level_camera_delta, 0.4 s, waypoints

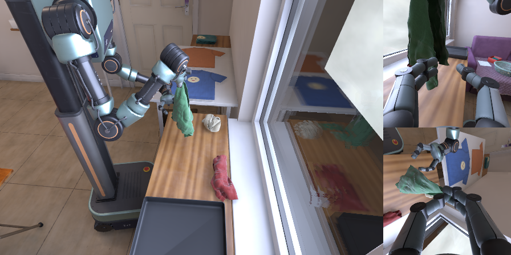R -37 453 826, 6 70 72, 14 -72 68, 0, tips 0 -1 143, 12 0 146, -12 4 147. L -100 685 902, 21 4 -98, -98 0 -21, 36, tips 0 27 146, 12 -26 147, -12 -26 147. Base. Camera 846, 1 66 75, 100 -1 0

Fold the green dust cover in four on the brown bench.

R500500500500500500500t500525483i500478486m500474485 L501500496500500500495t500497499i500503500m500503499 B500500500
